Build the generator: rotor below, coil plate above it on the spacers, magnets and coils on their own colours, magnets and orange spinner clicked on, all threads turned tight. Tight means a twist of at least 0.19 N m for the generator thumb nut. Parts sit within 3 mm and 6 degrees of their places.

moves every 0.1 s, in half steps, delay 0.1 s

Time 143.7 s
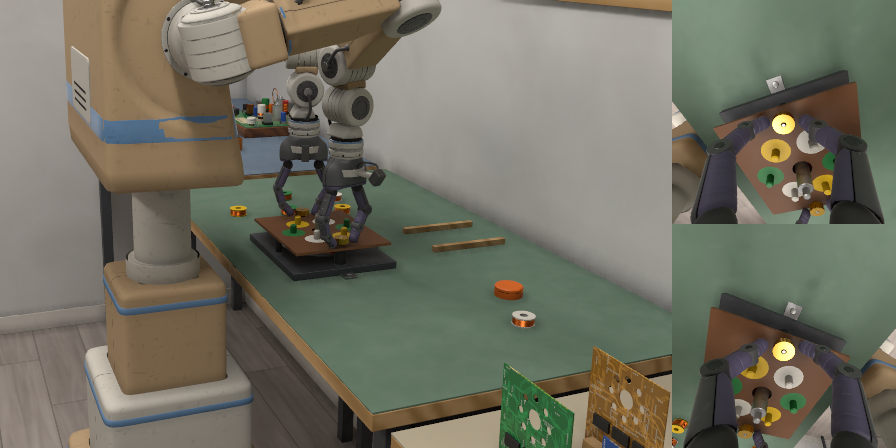C517 R508624621500600500432500426034t500473646i500524646e525518584 L488623665500600501598500521033t500525646i500476647e473525707

R497498501500404500500t500512497i500484495 L498498499500400500500
R498498499500398500500t500513496i500483494 L498498499501396498500
R498496499502396501500t500496502i500507503e488482510 L498498499501394498500e500514504
R498496499502396501500t500494502i500509503 L498498499500394500500
R498498499500398500500t500493502i500510503e499498502 L498498499500394500500e495506504
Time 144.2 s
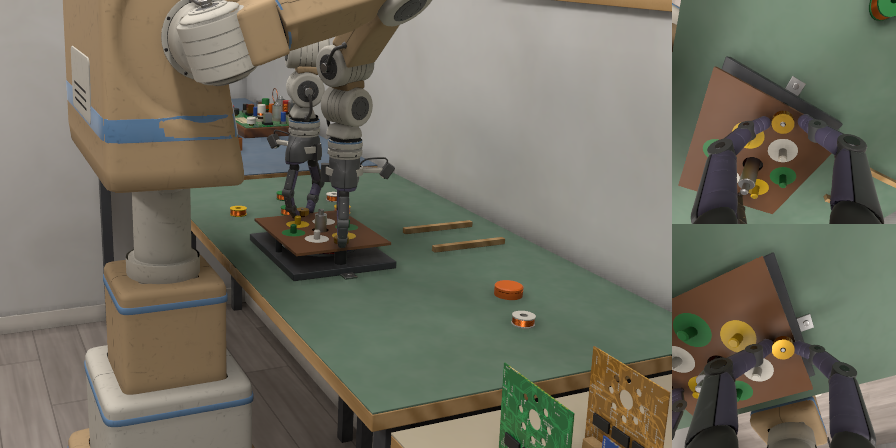C517 R507624622500600500521500402027t500478646i500521646e522513587 L488623665499600500538500593032t500525646i500476647e473529709

R498498499500398500500i500505501 L498498499500394500500e500494500
R499498497500394500500i500501500e500502500 L498498499500390500500
R499498497500396500500i500498499e504506497 L498498499500394500500i500499500
R498500499500396500500 L498498499500392500500e499500502
R498500499500394500500t500501500e503504499 L498498499500390500500t500499500i500501500
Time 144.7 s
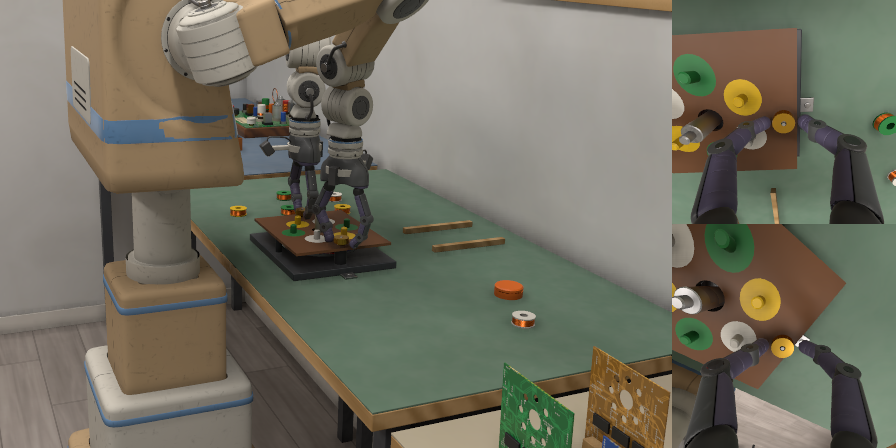C517 R508623622500600500592500462034t500474646i500525647e521513587 L488623665499600500442500581032t500525646i500476646e472530709

R496498498500396500500t500505500i500498500 L498498499500392500500t500495500i500504500
R498500499500398500500t500506500i500501500 L498498499500394500500e499514506
R498500499501422498500t500506499i500501500 L498498499500422500500t500495500i500504500
R499498497501464498500t500505500 L496498498500464500500t500495500i500504500
R499498497500492500500t500503499i500494499 Lt500499500i500501500
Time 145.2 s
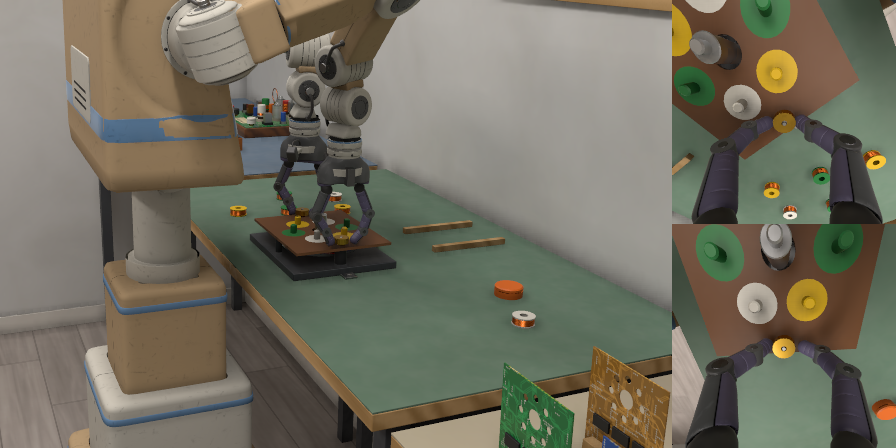C517 R507623622500600500594500534028t500480646i500525646e520511588 L488623665499600499402500519022t500519646i500480646e472532710

Rt500508497i500486496 Lt500495498i500507498
Rt500512495i500480493 L499498497501500498500t500491496i500514495
Ri500484494 Lt500487495i500518493
R499498497t500513495i500484494 L499498497500500500500
Rt500511496i500487496 Lt500487495i500518493
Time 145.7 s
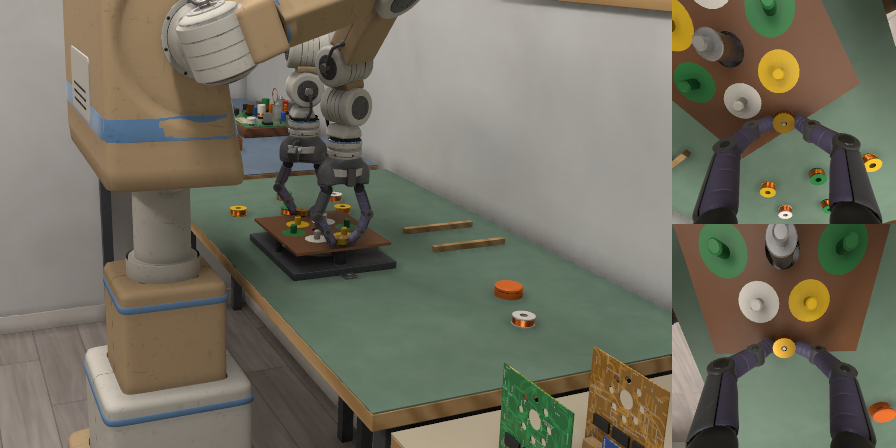C517 R507624622500600500594500534021t500481645i500519645e520511588 L488624665500600499402500518019t500518646i500483646e472532710

Rt500506498i500494499
R501498498500528500500t500510496i500488496 Lt500478490i500529485
R501498498500570500500t500514495i500482494 Lt500470484i500540475
R500498500500596500500t500518493i500478491 Li500541475
R500498500501606498500t500521491i500475488 Li500541474
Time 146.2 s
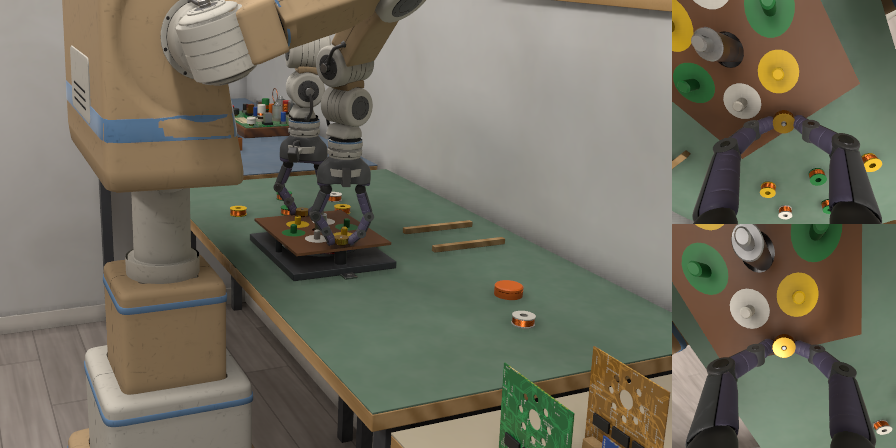C517 R507624622499600500600501491019t500482645i500517645e522514587 L488624665500600499402500518017t500517645i500483645e472532710

R498498499501606498500t500524489i500471486 Lt500470484
R501498498500606500500t500526487i500467483 L499496497
R501498498500606500500t500529485i500464479e509518491
R501498498498608499500t500530483i500462477
R501498498498606499500
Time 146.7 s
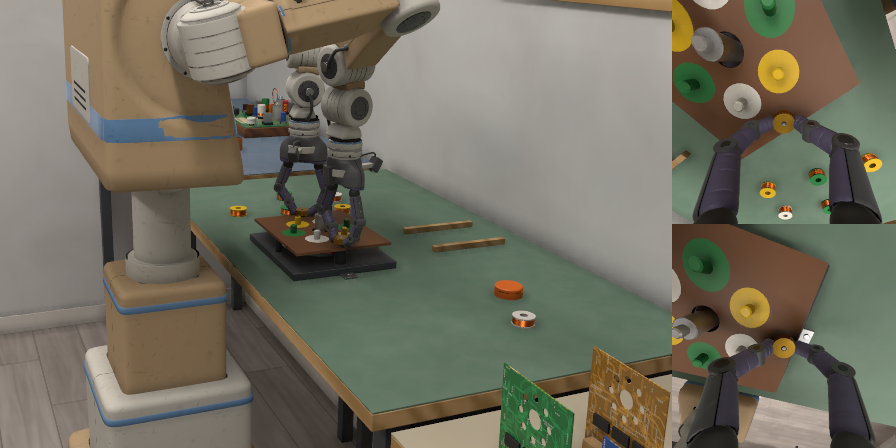C517 R507624622499600500547500412017t500483645i500517645e525519584 L488624665500600499402500518017t500517645i500483645e472532710

R501498498499606497500
R502496496499608497500t500529484e505512494
R502496496500608500500
R502496496500608500500
R500496496498608499500
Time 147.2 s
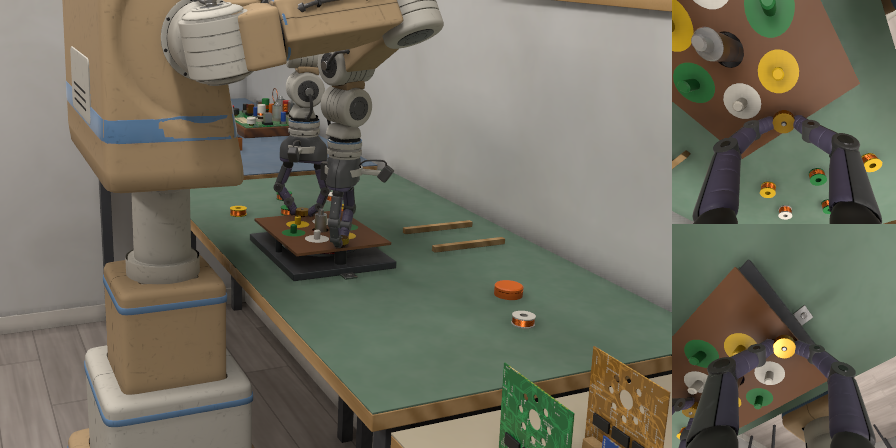C517 R507624622499600500451500413017t500483645i500517645e527524582 L488624665500600499402500518017t500517645i500483645e472532710

R500496496498608499500
R500496496500606500500
R500496496500608500500e504516493
R500496496500608500500
R498496495500606500500
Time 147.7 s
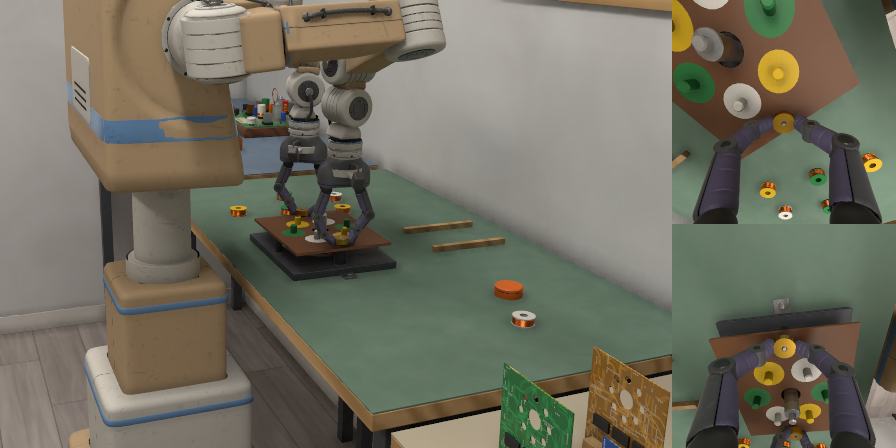C517 R507624622500600500400500494017t500483645i500517645e528529580 L488624665500600499402500518017t500517645i500483645e472532710

R498496495498608499500e504512497
R498496495498606499500e498496504
R497496496500608500500
R497496496500606500500e501502498
R497496496500608500500e499492502
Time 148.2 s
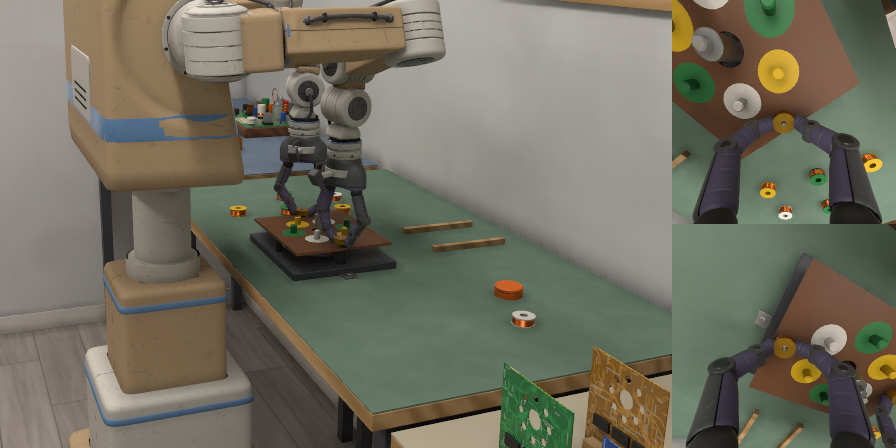C517 R508624622500600500441500581017t500483645i500517645e529530580 L488624665500600499402500518017t500517645i500483645e472532710

R497496496500604500500
R497496496500604500500t500527486i500463478e502506496
R499496497500606500500t500514495i500480492e501504498
R498496499500606500500t500499500i500500501
R498496499500580500500t500498500i500502500
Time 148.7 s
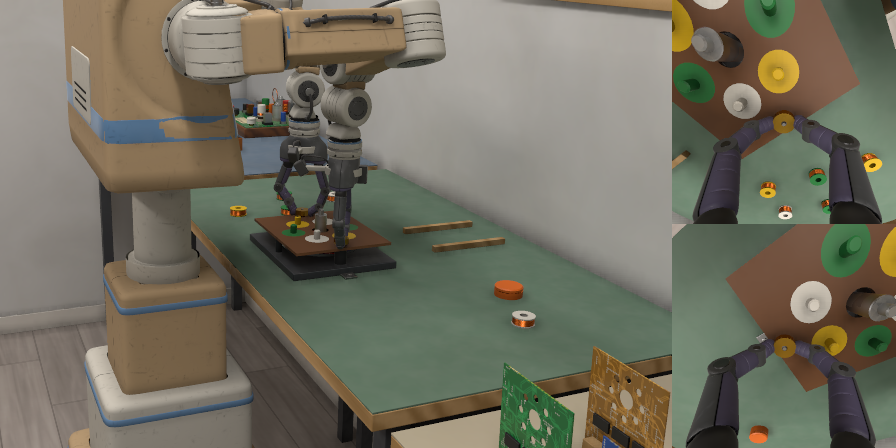C517 R507624622500600500535500594019t500482645i500518646e529531580 L488624665500600499402500518017t500517645i500483645e472532710

R499498497500536500500t500498500i500503500
R499498497500482500500t500499499
R498498499500430500500e500486504
R498498499502400501500 L499496497500528500500
R496498498502392501500e495480504 L499496497500570500500
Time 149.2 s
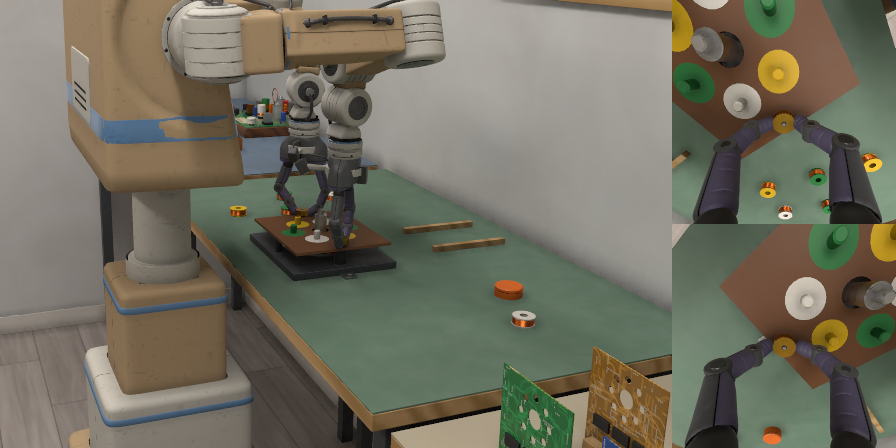C517 R508624622500600500517500598024t500480645i500520646e529531580 L488624665500600499402500521017t500517645i500483645e472532710

R497498496500390500500 L499496497500596500500
R499496497500390500500 L499496497500604500500e503480490
R498498499500390500500 L498496499500606500500
R498498499500390500500 L498496499500606500500
R497498496500390500500i500499499 L498496499500606500500
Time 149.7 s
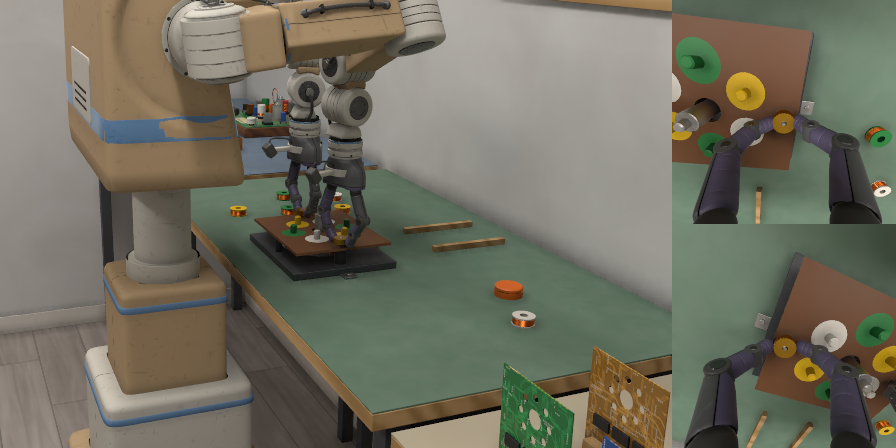C517 R507624622500600500419500558025t500480644i500521646e527525582 L488624665499600500464500593017t500517645i500483645e473528708

R499498497500390500500e495478506 L498496499500606500500e502478488
R498498499502392501500i500499500 L498496499500604500500
R498496499500392500500 L498496499500606500500
R498496499501390498500 L498496499500606500500
R497498501502392501500e491480509 L497496501500604500500
